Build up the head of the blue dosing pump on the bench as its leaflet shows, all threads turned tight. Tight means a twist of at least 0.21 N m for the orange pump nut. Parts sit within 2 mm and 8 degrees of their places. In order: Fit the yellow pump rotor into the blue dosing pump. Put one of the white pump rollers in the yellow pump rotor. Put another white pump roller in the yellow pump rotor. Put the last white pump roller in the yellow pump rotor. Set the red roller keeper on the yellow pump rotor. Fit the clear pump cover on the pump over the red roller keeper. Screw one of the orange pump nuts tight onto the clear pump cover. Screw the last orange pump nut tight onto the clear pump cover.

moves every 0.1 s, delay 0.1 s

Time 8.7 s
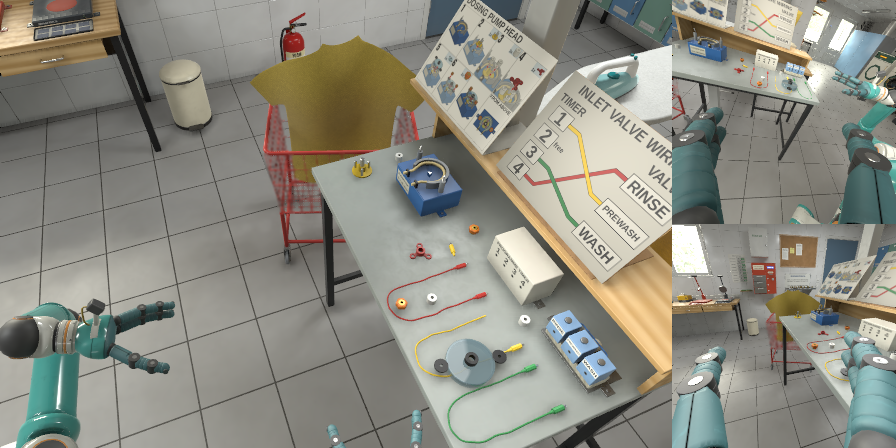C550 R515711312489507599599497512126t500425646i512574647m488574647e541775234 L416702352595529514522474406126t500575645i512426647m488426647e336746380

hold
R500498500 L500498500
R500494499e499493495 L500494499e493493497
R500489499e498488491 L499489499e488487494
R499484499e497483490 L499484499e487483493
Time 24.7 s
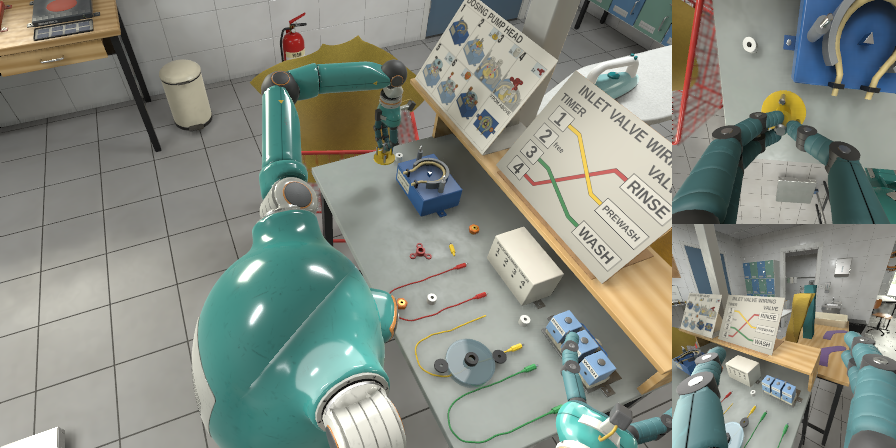C550 R597656313567507574575496433126t500425646i512574647m488574647e541715234 L538724518500600500541500409002t500510645i512492646m488490647e466664496

L547487482
L546492482500502499500
L543499483
L532507488500501500500
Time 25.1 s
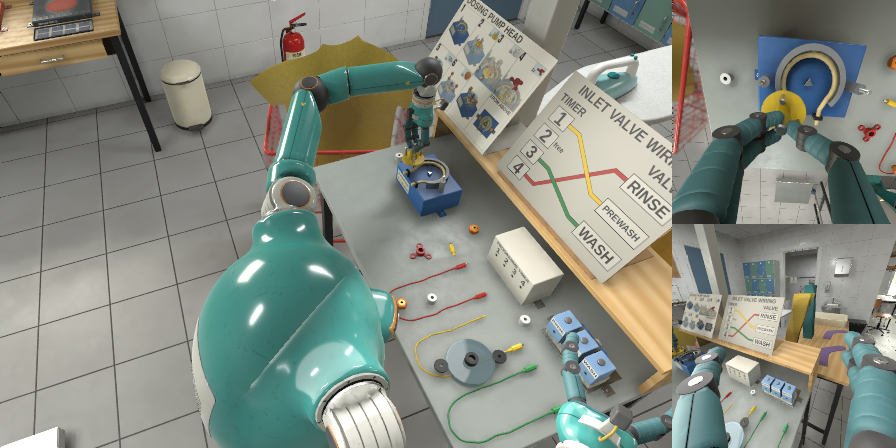C550 R597656313567507574575496433126t500425646i512574647m488574647e541715234 L558719510500600499538500408002t500510645i512492646m488490647e485668496

L520512492
L509512496
L503509499
L500505500
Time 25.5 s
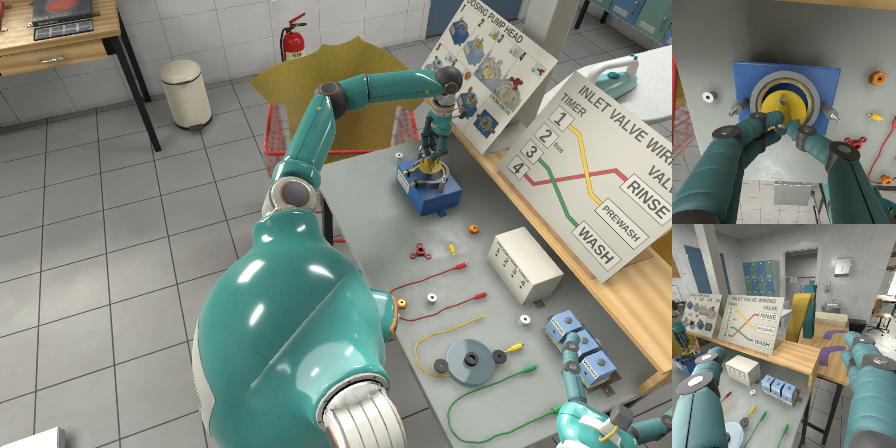C550 R597656313567507574575496433126t500425646i512574647m488574647e541715234 L568723506500600499537500407002t500510645i512492646m488490647e495671495

L500502500
hold
L500500500
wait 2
L501503499501504501500
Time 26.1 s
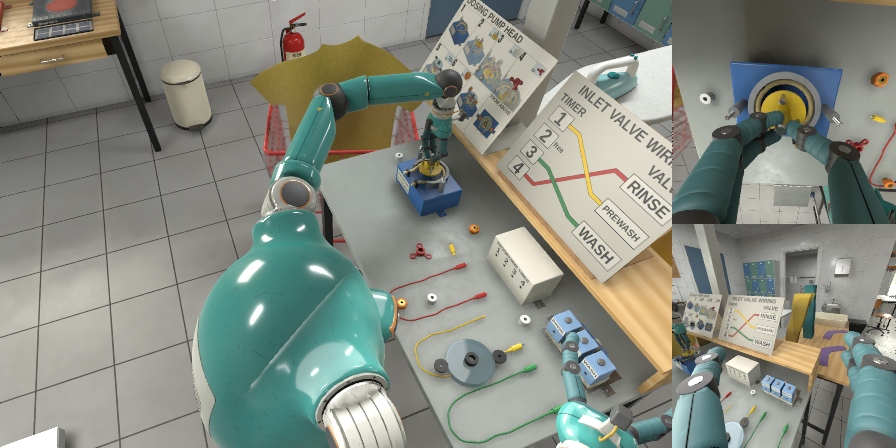C550 R597656313567507574575496433126t500425646i512574647m488574647e541715234 L568724506500600500537500407002t500510645i512492646m488490647e495672495

L502507498502508502500
L501511498502507501500
L501513499501504500500
L500512500
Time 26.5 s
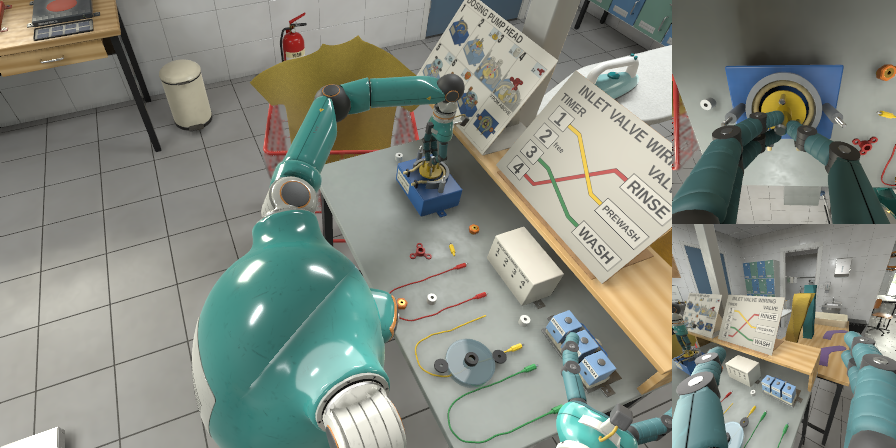C550 R597656313567507574575496433126t500425646i512574647m488574647e541715234 L569727505498600502530502405002t500510645i512492646m488490647e496673495

L500509500
L500505500
hold
L500501500
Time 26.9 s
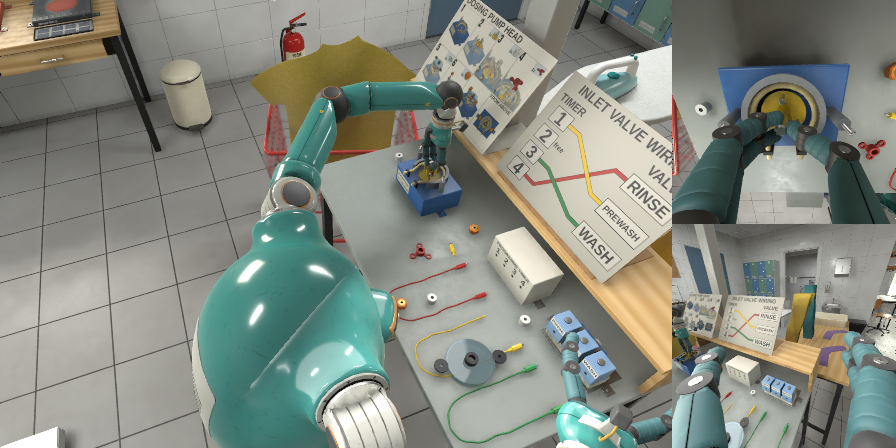C550 R597656313567507574575496433126t500425646i512574647m488574647e541715234 L569731505498600502528502404002t500510645i512492646m488490647e496675495

hold
L500501500
hold
Lt500494497i500503498m500506497
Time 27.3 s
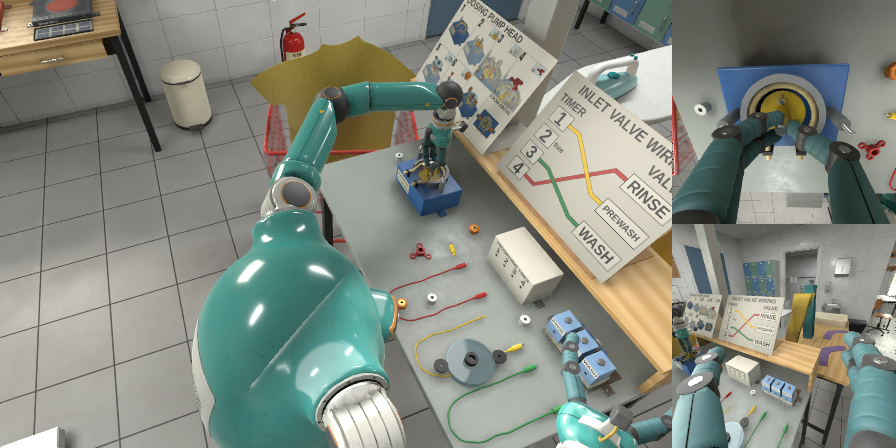C550 R597656313567507574575496433126t500425646i512574647m488574647e541715234 L569731505498600502528502404002t500510645i512492646m488490647e496675495

Lt500498499i500501499m500502499
L500500501t500501500i500499500m500499500
L500499500t500502500i500498500m500498500
L500498500t500503500i500496500m500496500
L500496500t500504500i500495500m500495500
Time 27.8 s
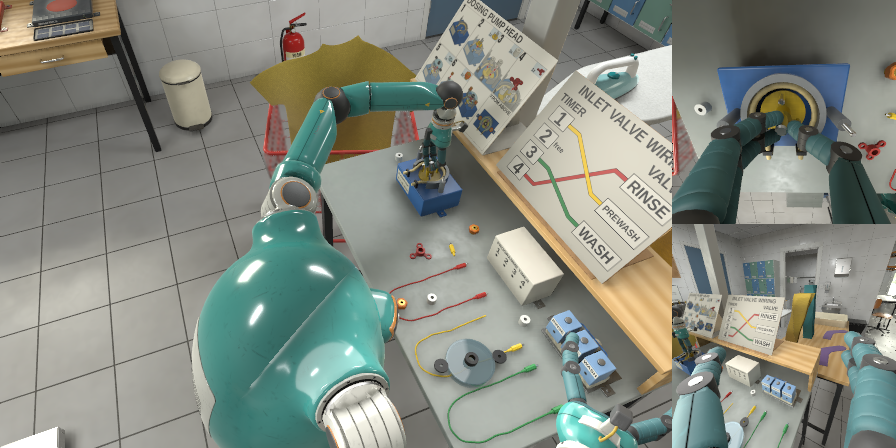C550 R597656313567507574575496433126t500425646i512574647m488574647e541715234 L569731505498600502528502404005t500512645i512491646m488489647e496675495

L500491500t500510500i500487500m500489500
L500482500t500508500i500490500m500491500
L501472499m500494500
L503461494i500497501e506483496
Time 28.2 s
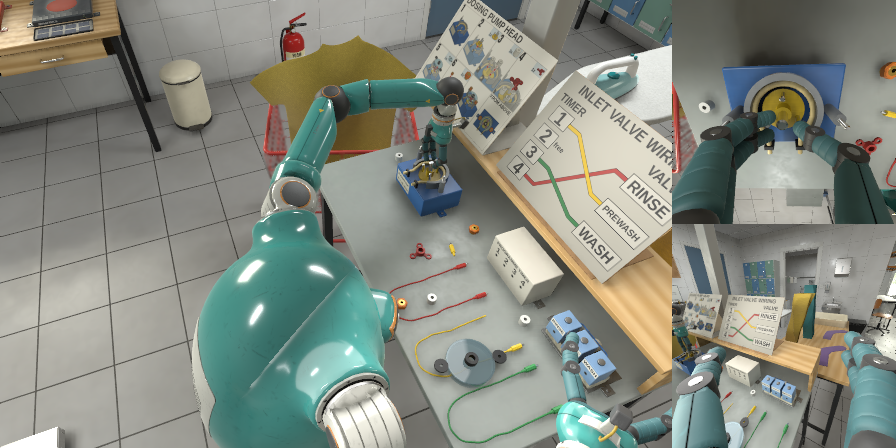C550 R597656313567507574575496433126t500425646i512574647m488574647e541715234 L569727505499600502528502404023t500520645i512481646m488480647e496673495

L506455488500502501500
L510458478500505501500
L514465467500507500500
L517473460500510500500
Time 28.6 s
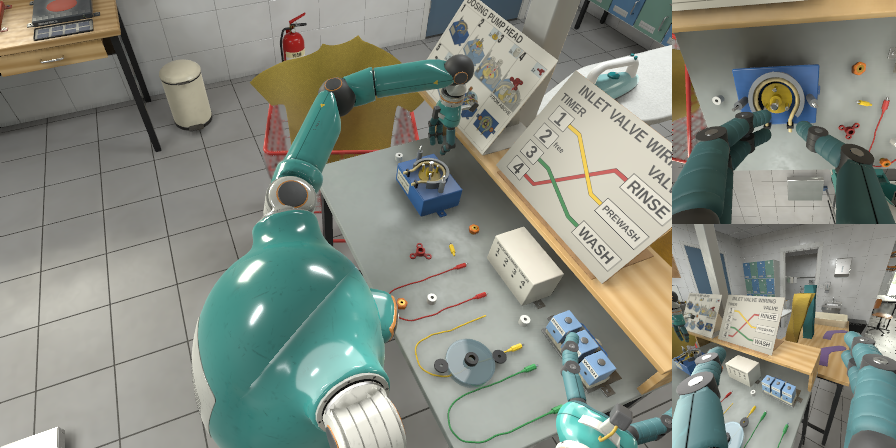C550 R597656313567507574575496433126t500425646i512574647m488574647e541715234 L571709499498600502525502403027t500522645i512478647m488478647e500666492

L519481456500514500500
L521488453500516500500
L521492452499517500500e522490486
L521497452499517500500e523488484
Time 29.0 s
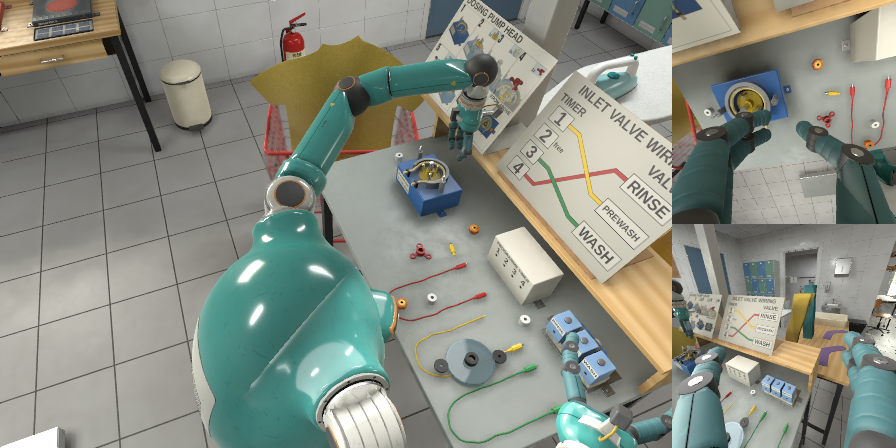C550 R597656313567507574575496433126t500425646i512574647m488574647e541715234 L579700480499600502506502400027t500522645i512478647m488478647e509663488

L520500452499517500500
L521503452499517500500
L521506452499516499500
L521508452499516499500
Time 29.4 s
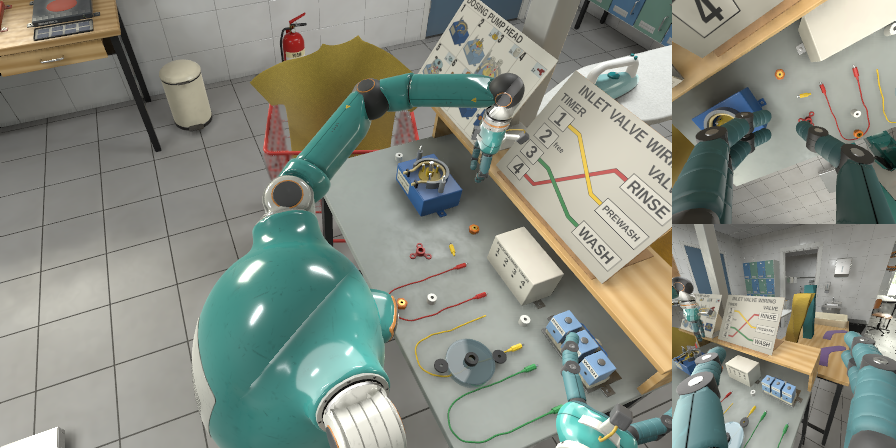C550 R597656313567507574575496433126t500425646i512574647m488574647e541715234 L588700459499600502479501402027t500522645i512478647m488478647e520660480

L520510453500517500500
L520513454500517500500
L520515454499517500500
L519518455499517500500
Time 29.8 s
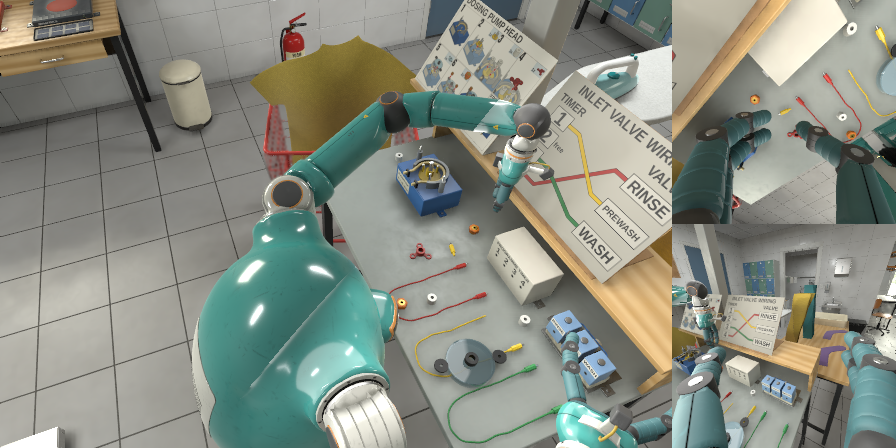C550 R597656313567507574575496433126t500425646i512574647m488574647e541715234 L597704438500600502455501410027t500522645i512478647m488478647e532663470

L519520456499517500500
L519523456499517500500
L518525458499517499500
L517528460499516499500
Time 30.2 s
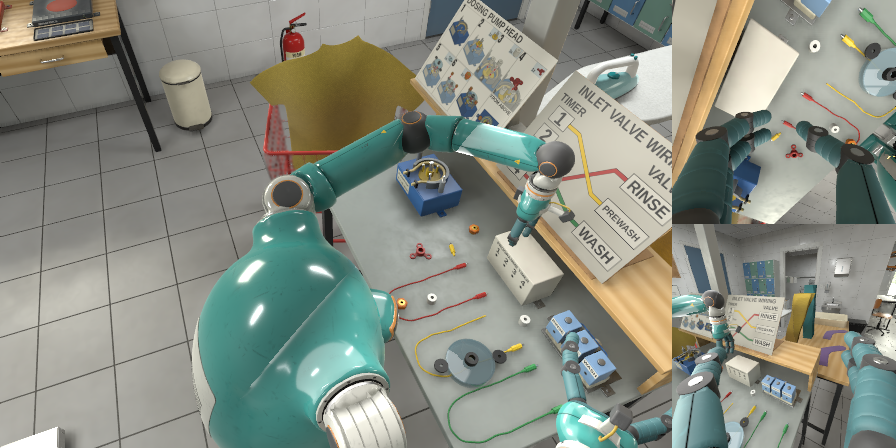C550 R597656313567507574574496433126t500425646i512574647m488574647e541715234 L605713418499600501434500425027t500522645i512478647m488478647e543667456

L517531462500516500500
L516535464500515500500
L514538467499512499500
L510540474499509499500
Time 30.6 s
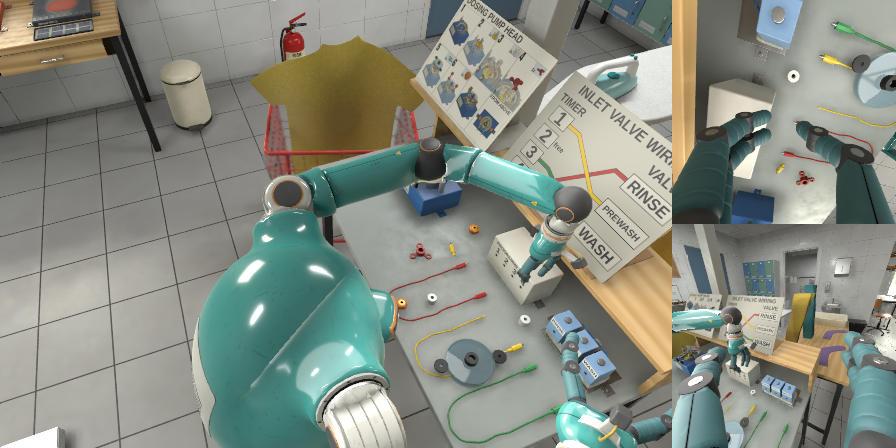C550 R597656313567507574574496433126t500425646i512574647m488574647e541715234 L613726401499600500418500443027t500522645i512478647m488478647e551674441

L508540480500507500500
L505534488
L503526494
L501516498500501499500
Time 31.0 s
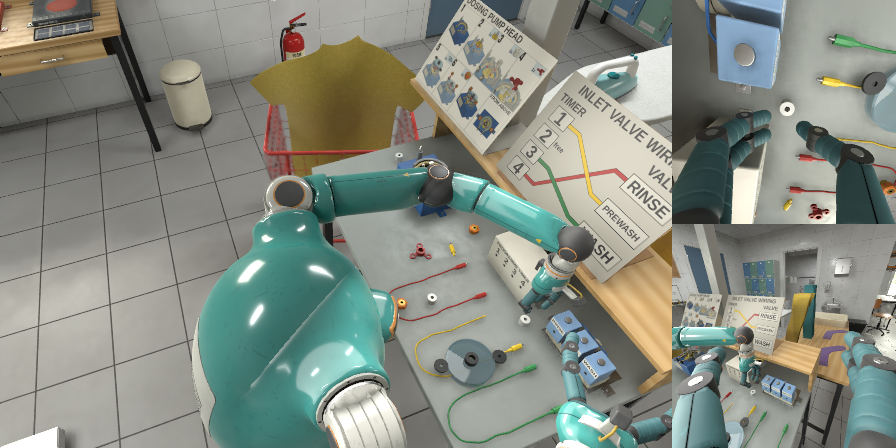C550 R597656313567507574575496433126t500425646i512574647m488574647e541715234 L616743392499600500412499452027t500522645i512478647m488478647e553683431

L500510499
L500505500
L500503500
hold
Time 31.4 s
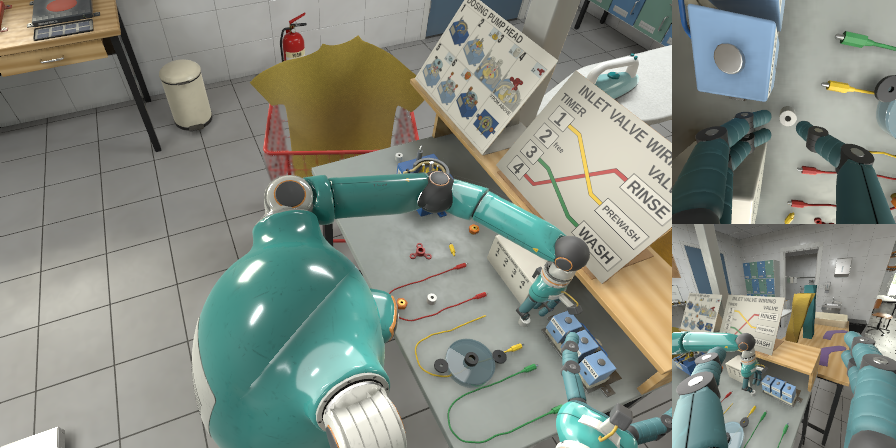C550 R597656313567507574575496433126t500425646i512574647m488574647e541715234 L617748391500600500412500453027t500522645i512478647m488478647e553686430

hold
hold
L497502499
L495505498
L496511498
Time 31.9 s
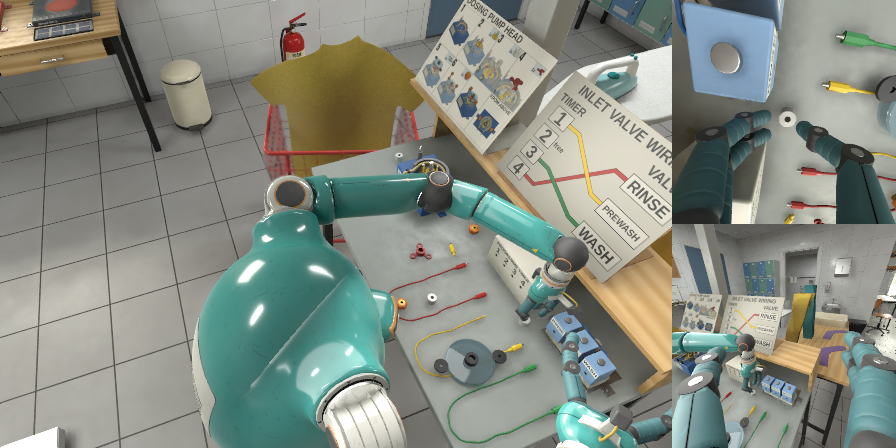C550 R597656313567507574575496433126t500425646i512574647m488574647e541715234 L616749391500600500412500453027t500522645i512478647m488478647e553686431

L498515499
L499513499
L500508500
L500505500
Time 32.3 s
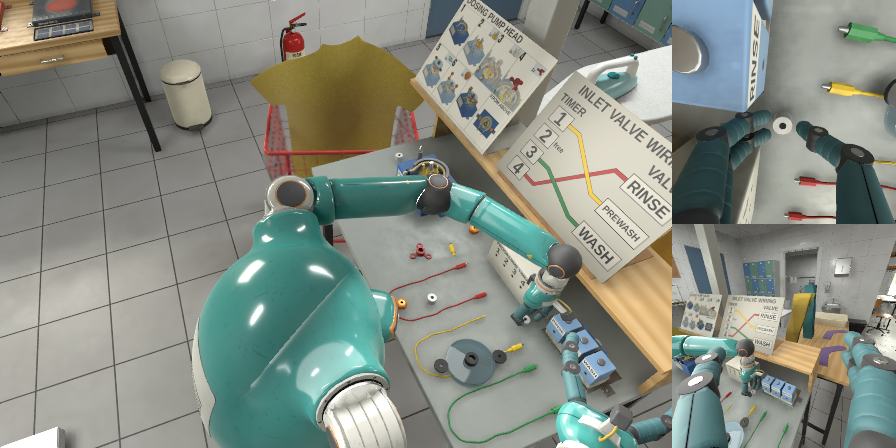C550 R597656313567507574575496433126t500425646i512574647m488574647e541715234 L615754390500600500412500453027t500522645i512478647m488478647e553689431

hold
L500501500
hold
hold
hold
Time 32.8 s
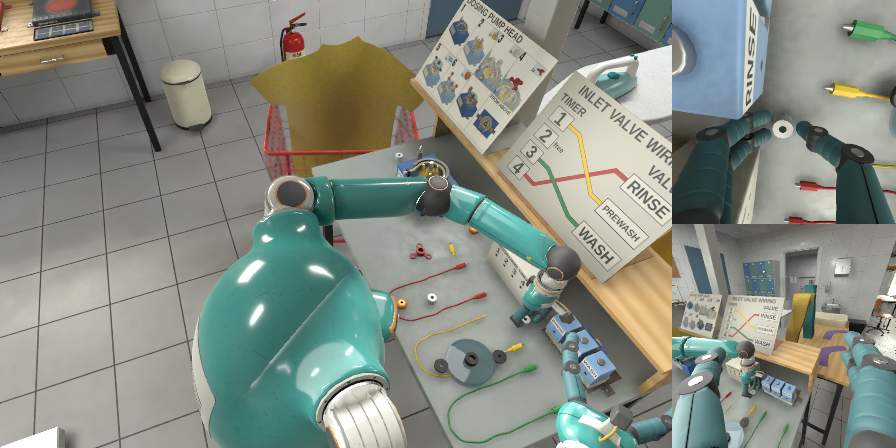C550 R597656313567507574575496433126t500425646i512574647m488574647e541715234 L615756390500600500412500453027t500522645i512478647m488478647e553690431

L499501501t500496500i500506500m500505500
L499501502
L499502502t500496500i500506500m500505500
Lt500496501i500505500m500505500
Lt500499500i500502500m500501500
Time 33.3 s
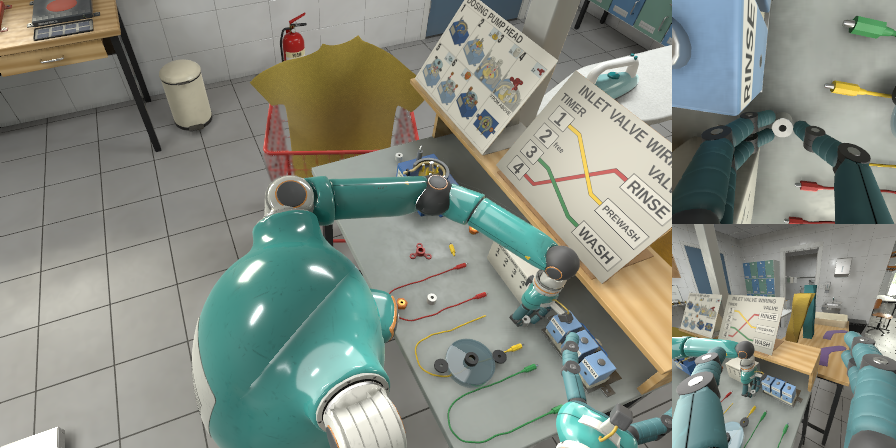C550 R597656313567507574575496433126t500425646i512574647m488574647e541715234 L615756391500600500412500453019t500519645i512483647m488482647e553690432

L500499500t500496499i500503499m500503499
L500495500i500503498
L500489500t500495498i500505498m500505498
L500479500t500495498i500504499
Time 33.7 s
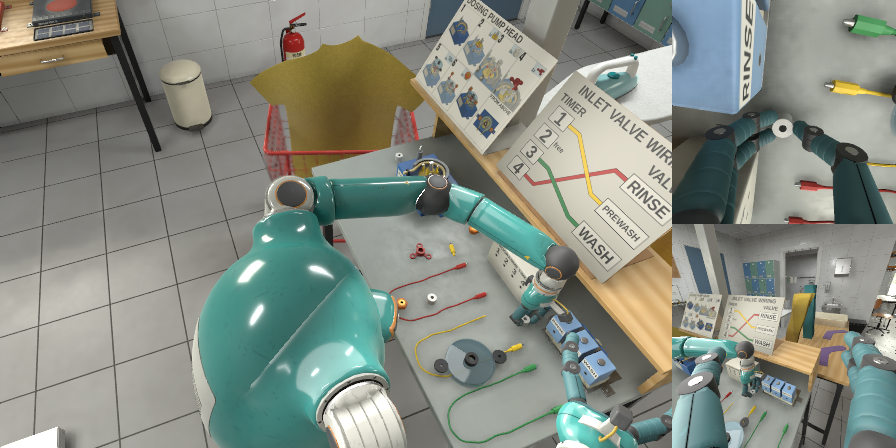C550 R597656313567507574575496433126t500425646i512574647m488574647e541715234 L615756391500600500412500453016t500518646i512485647m488484647e553690432

L500471500m500504499
L501463500
L500461501
L500466501
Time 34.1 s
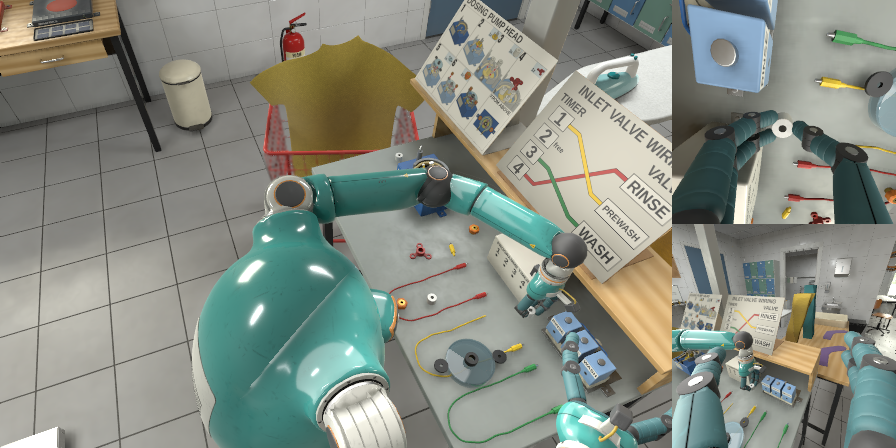C550 R597656313567507574575496433126t500425646i512574647m488574647e541715234 L615743391500600500412500453015t500517645i512485647m488484646e553683433

L498475504
L494480514
L490480525500499500500
L485479535500498500500
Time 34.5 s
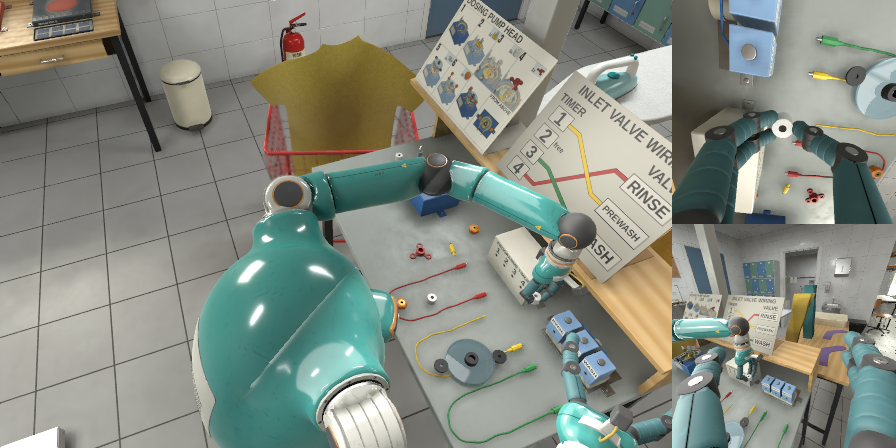C550 R597656313567507574575496433126t500425646i512574647m488574647e541715234 L613731394500600500412500453015t500517645i512485647m488484647e552677436

L481479541500498501500
L480481545500496501500
L480482546500494500500
L480483546500494500500
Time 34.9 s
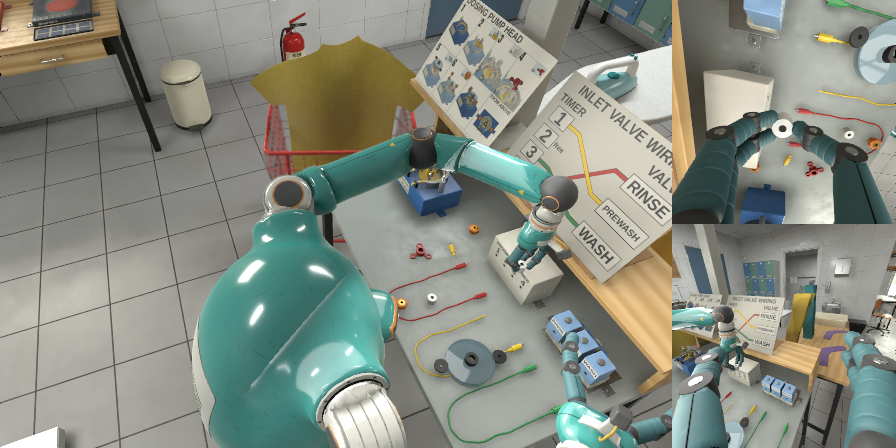C550 R597656313567507574575496434126t500425646i512574647m488574647e541715234 L605721414500600500414500449015t500517645i512485647m488484647e543671458

L480484546500493501500
L480485546500493501500
L479486546500493501500
L479488547500493501500e469491528
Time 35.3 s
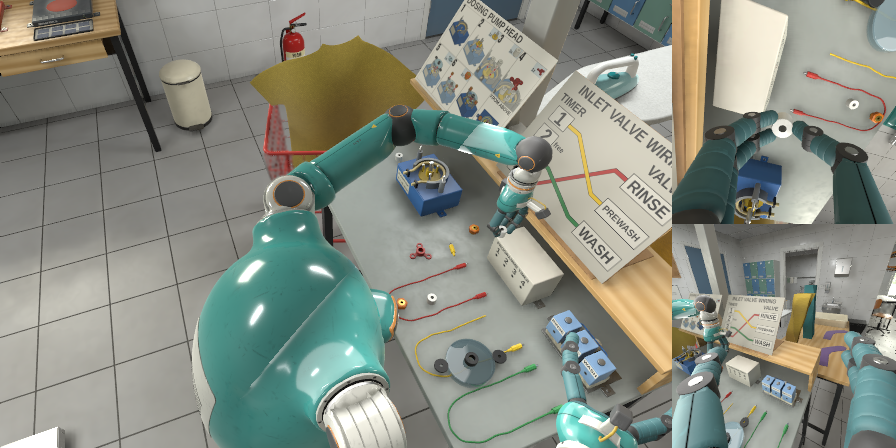C550 R597656313567507574575496434126t500425646i512574647m488574647e541715234 L597715431500600500419500441015t500517645i512485647m488484647e534669470

L479488548500493500500
L479489548500493500500
L479491547500493501500
L479493548500492501500
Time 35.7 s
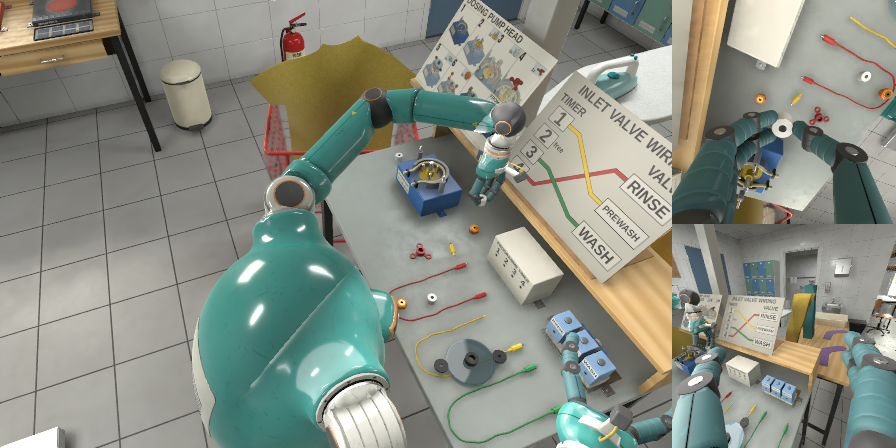C550 R597656313567507574575496434126t500425646i512574647m488574647e541715234 L588709453500600499426500433015t500517645i512485647m488484647e520666481

L479494548501492500500
L479497548501493500500
L479499548500493500500
L479502548500493500500
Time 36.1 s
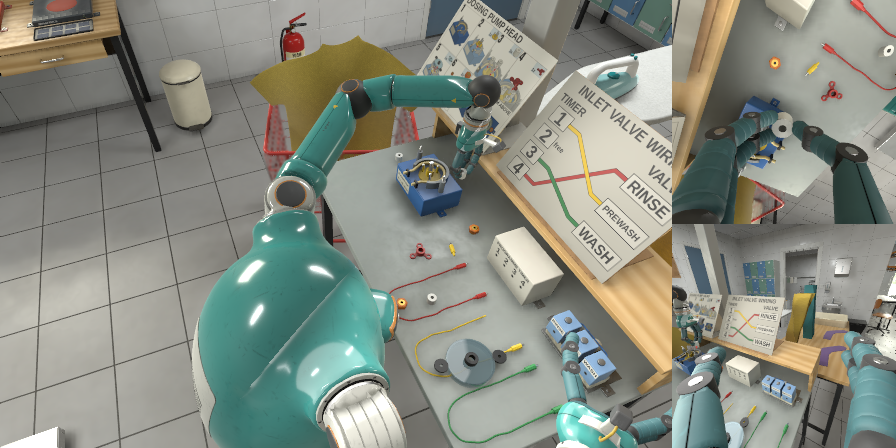C550 R597656313567507574575496434126t500425646i512574647m488574647e541715234 L579707474500600500434500425015t500517645i512485647m488484647e508665489

L479506548501493501500
L479513547501494501500
L480519544500494500500
L484527537500495500500e483506506
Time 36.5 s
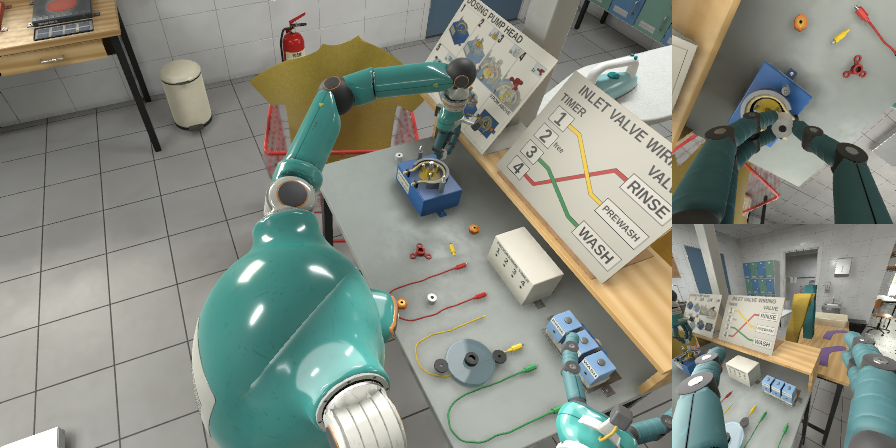C550 R597656313567507574575496433126t500425646i512574647m488574647e541715234 L570710495499600500443500418015t500517645i512485647m488484647e497667493

L488533528500497500500e485506504
L492532517
L496525508
L498518503
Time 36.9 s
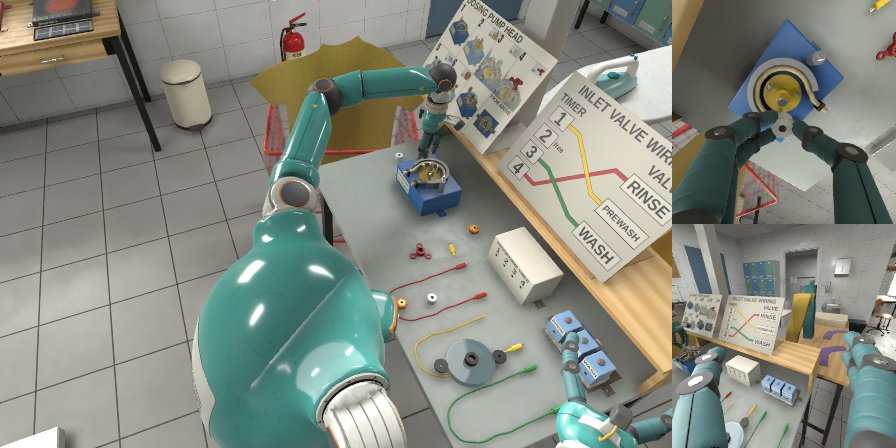C550 R597656313567507574575496433126t500425646i512574647m488574647e541715234 L564723508500600499447499415015t500517645i512485647m488484647e491669496

L500510501
L500505500
hold
L500501500
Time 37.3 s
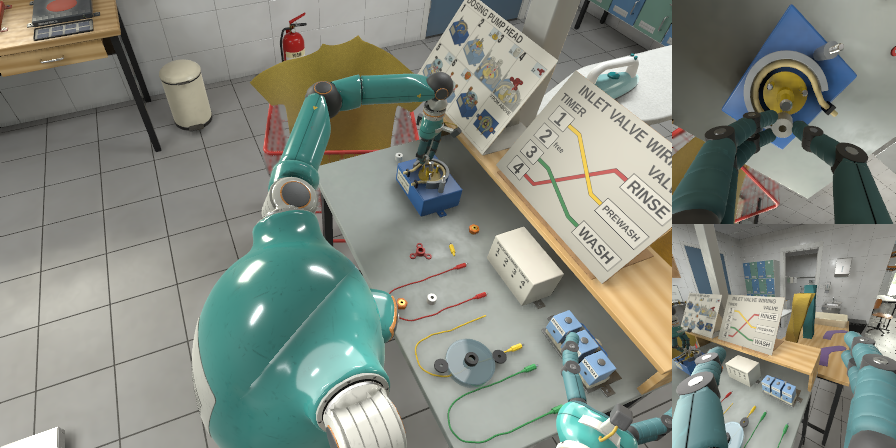C550 R597656313567507574575496433126t500425646i512574647m488574647e541715234 L564728509499600500447499415015t500517645i512485647m488484647e490671496

hold
L500500500500499500500
hold
hold
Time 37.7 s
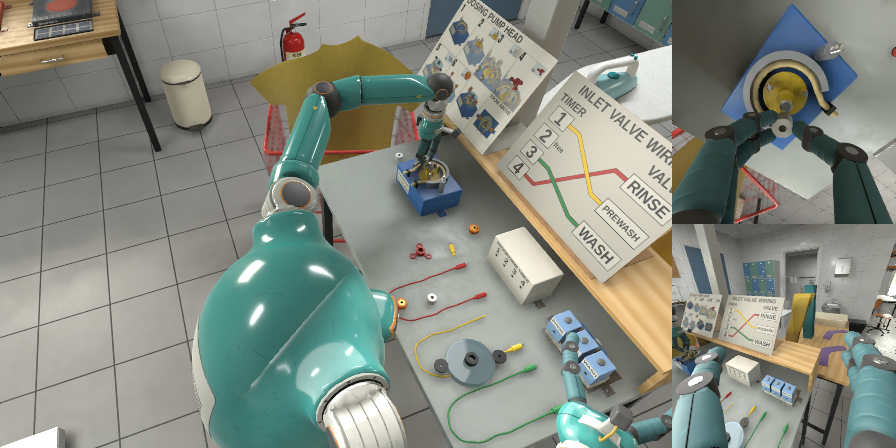C550 R597656313567507574575496433126t500425646i512574647m488574647e541715234 L564729509500600500447500415015t500517645i512485647m488484647e490672496

L500503500
L501508500
L500511500
L500512500
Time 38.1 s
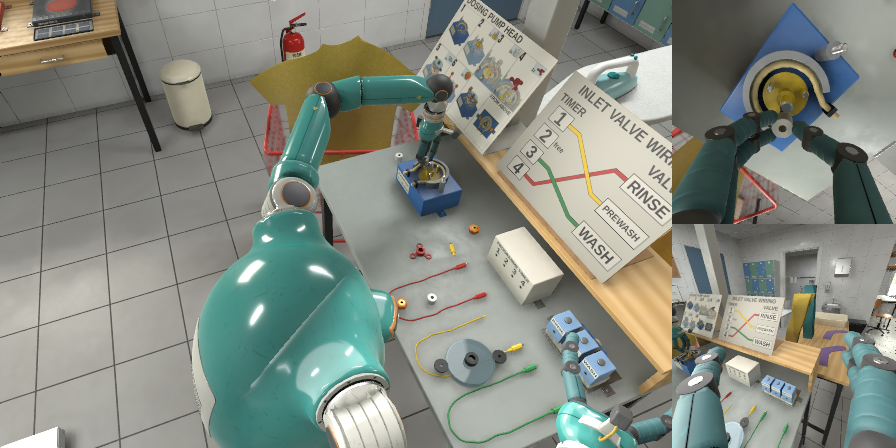C550 R597656313567507574575496433126t500425646i512574647m488574647e541715234 L564730509500600500447500415015t500517645i512485647m488484647e491672496

L500510500
L500508500
L500505500
hold
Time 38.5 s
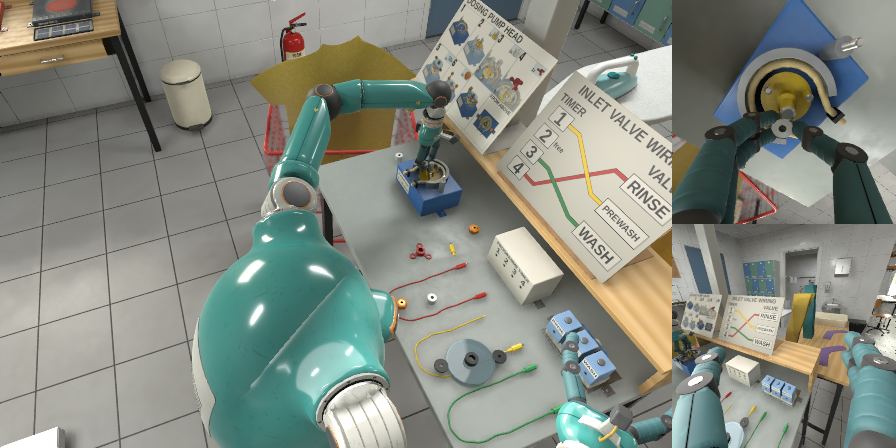C550 R597656313567507574575496433126t500425646i512574647m488574647e541715234 L564735509500600500448500415015t500517645i512485647m488484647e490674496

hold
L500500500
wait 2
Lt500498499i500502499m500502499
L500499500t500499500i500501500m500501500
Lt500501500i500498500m500498500
L500498500t500503500i500497500m500497500
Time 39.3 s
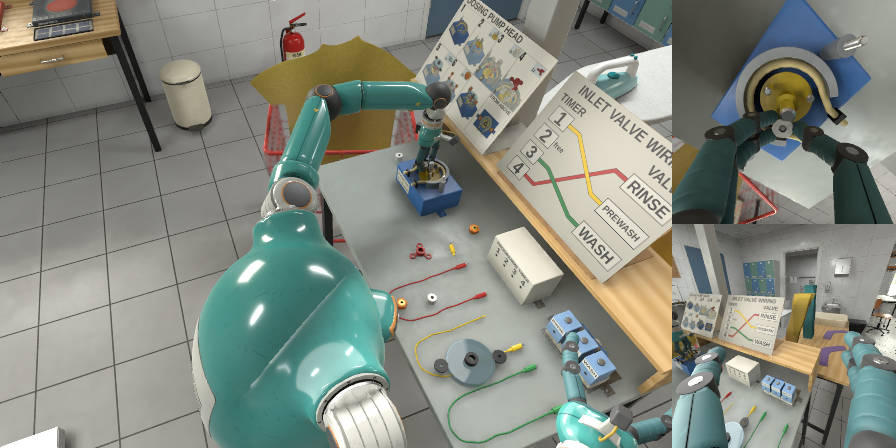C550 R597656313567507574575496433126t500425646i512574647m488574647e541715234 L564735509500600500447500415016t500517645i512485647m488484647e490674496

L500495500t500504500i500496500m500496500
L500491500t500504500i500496500m500496500
L500483500t500502500i500495500
L500477498t500501500i500497500
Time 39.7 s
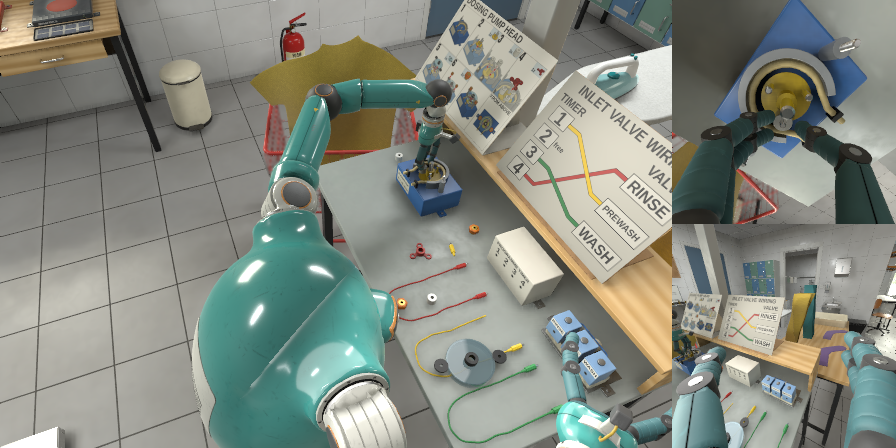C550 R597656313567507574575496433126t500425646i512574647m488574647e541715234 L564733509500600500447500415023t500521645i512482647m488481647e490673496

L500478491m500499500
L500484481
L500491466500498500500
L499499454500494500500
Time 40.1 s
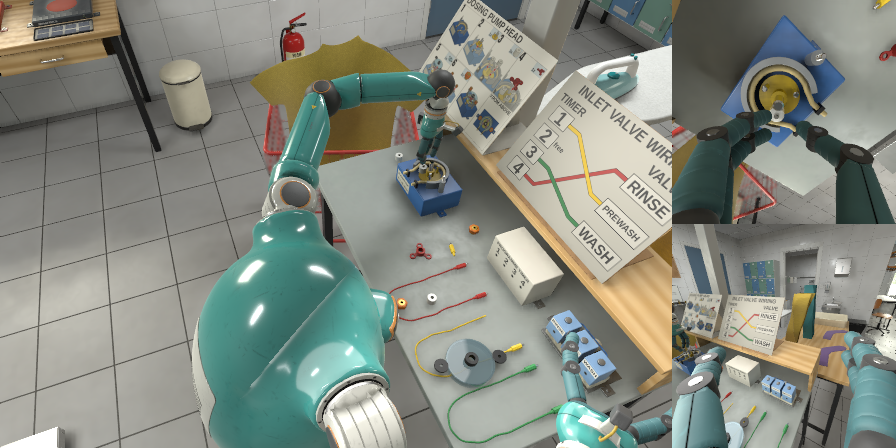C550 R597656313567507574575496433126t500425646i512574647m488574647e541715234 L564724505500600500447500415026t500522645i512479647m488479647e490670496

L499505448500490500500
L499508447500488500500
L499510447500486500500e509499498
L499511447499485500500e512499497
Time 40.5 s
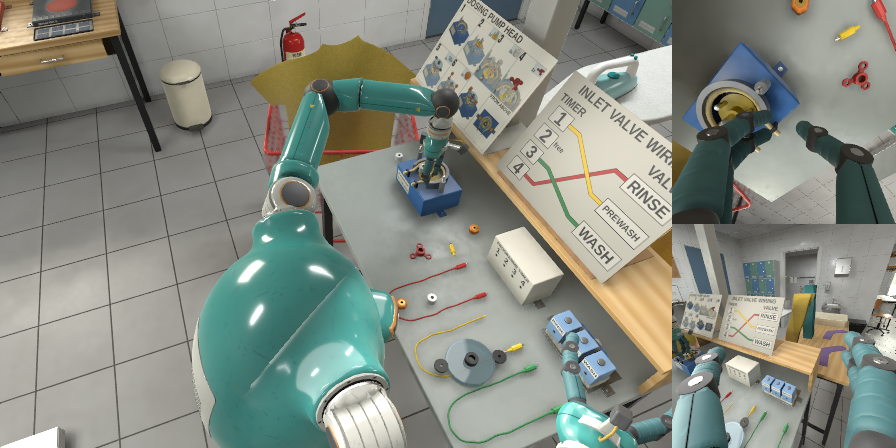C550 R597656313567507574575496433126t500425646i512574647m488574647e541715234 L563725483500600500459500409026t500522645i512479647m488479647e490670496

L499512447499485500500
L499513447500485500500
L499515447500485500500
L500514448499485500500
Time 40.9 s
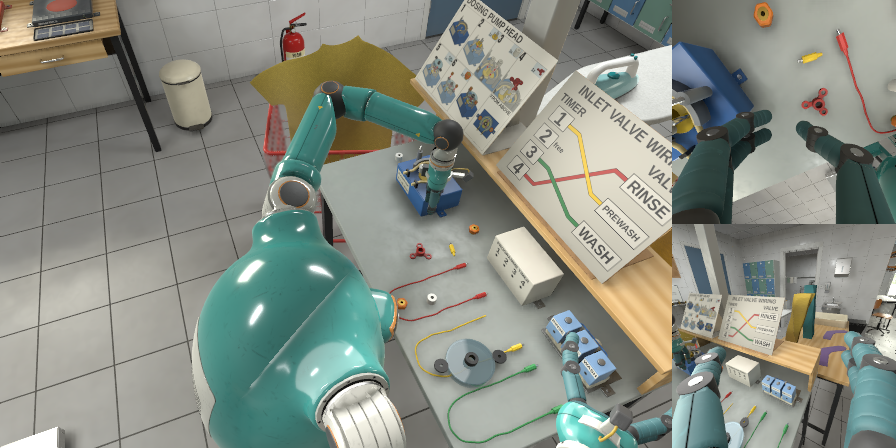C550 R597656313567507574575496433126t500425646i512574647m488574647e541715234 L562731459500600500480500402026t500522645i512479647m488479647e497671494

L500515448499485500500
L499516448500484500500e533508487
L499516449500484499500e534507484
L499516449499486499500e535510481
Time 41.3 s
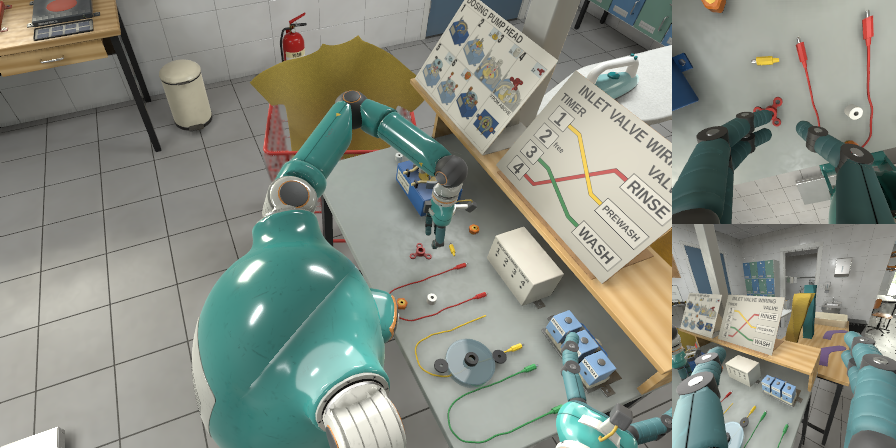C550 R597656313567507574575496433126t500425646i512574647m488574647e541715234 L562737436500600500503500400026t500522645i512479647m488479647e510675489

L500516450499488500500e536512478
L500517454500491500500
L499514463500494500500
L499511473
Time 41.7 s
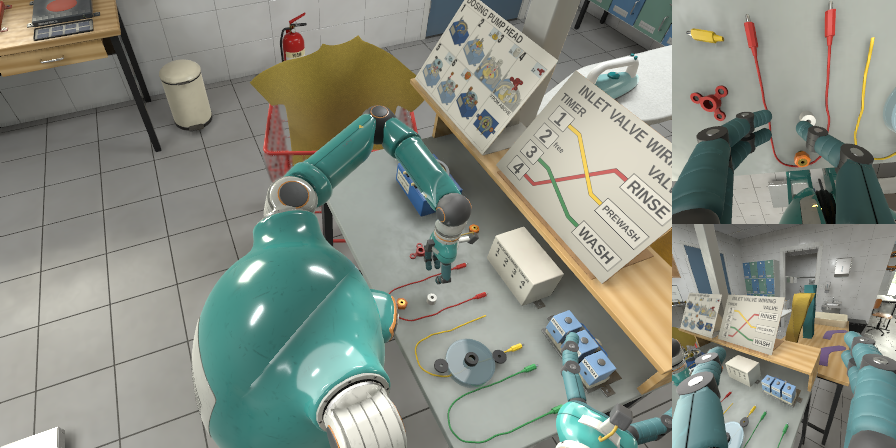C550 R597656313567507574574496433126t500425646i512574647m488574647e541715234 L562745415500600500521500402026t500522645i512479647m488479647e526680480

L500508484
L500505491
L500503496
L500502498
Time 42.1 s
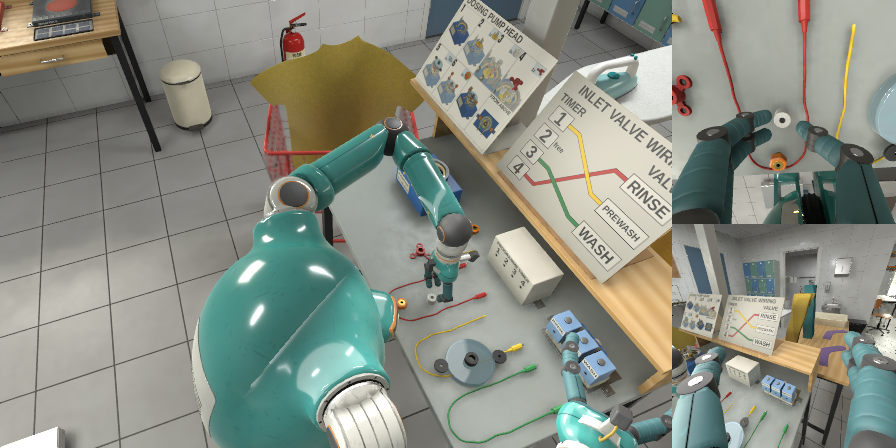C550 R597656313567507574575496433126t500425646i512574647m488574647e541715234 L561749406500600500523500403026t500522645i512479647m488479647e532683474

hold
hold
hold
L498503501
L496506501
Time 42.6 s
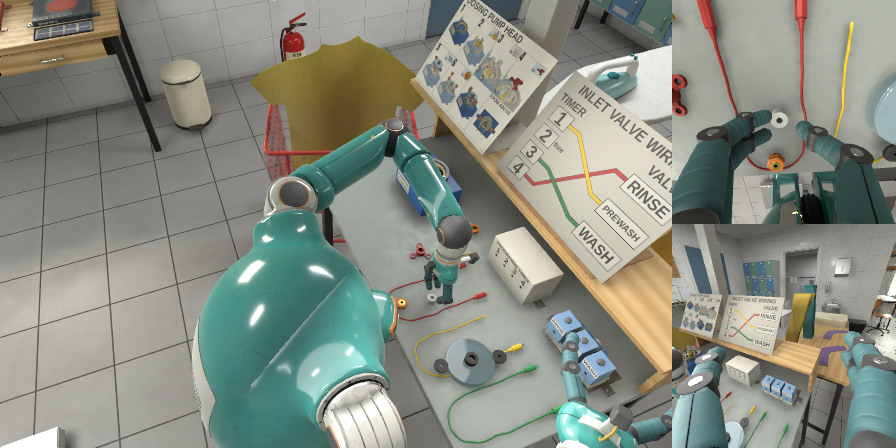C550 R597656313567507574575496433126t500425646i512574647m488574647e541715234 L561749405500600500523500403026t500522645i512479647m488479647e532683474

L497511501
L499515500
L500513499
L500508500
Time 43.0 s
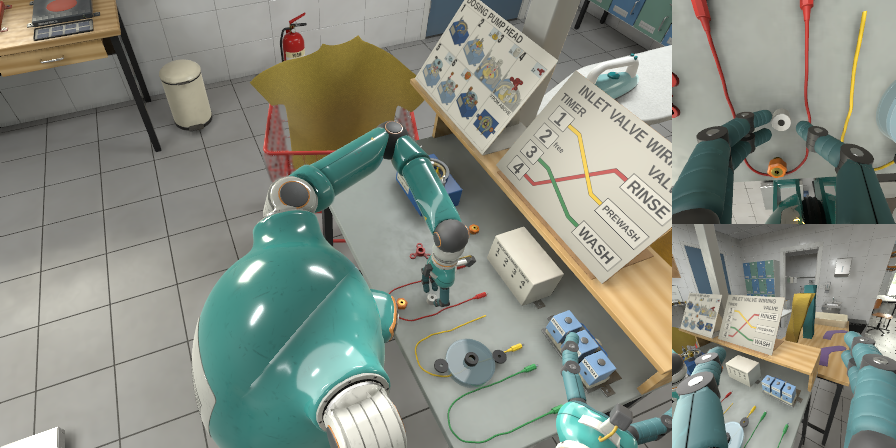C550 R597656313567507574575496433126t500425646i512574647m488574647e541715234 L560754406500600500523500403026t500522645i512479647m488479647e532686474

L500504500
L500502500
hold
hold
